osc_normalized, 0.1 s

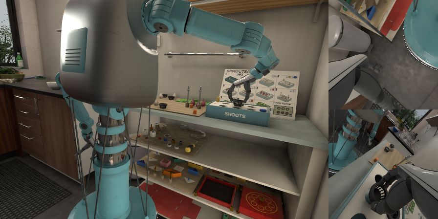R 494 -408 867, 0 1 -100, -12 99 1, 47, tips 15 15 124, 24 77 125, 6 77 125. L 28 340 444, -54 17 -83, -84 -1 54, 96, tips 15 12 123, 21 -106 124, 4 -106 125. Base. Camera -438 -659 1007, 76 61 -23, 63 -78 4

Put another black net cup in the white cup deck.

[0.000, 0.000, 0.000, 0.000, 0.000, 0.000, 0.33, 0.000, 0.000, 0.000, 0.000, 0.000, 0.000, 0.000, 0.000, 0.000, 0.000, 0.000, 0.000, 0.000, 0.000, 0.000, -1.00, 0.000, 0.000, 0.000, 0.000, 0.000, 0.000, 0.000, 0.000, 0.000, 0.000, 0.000, 0.000]
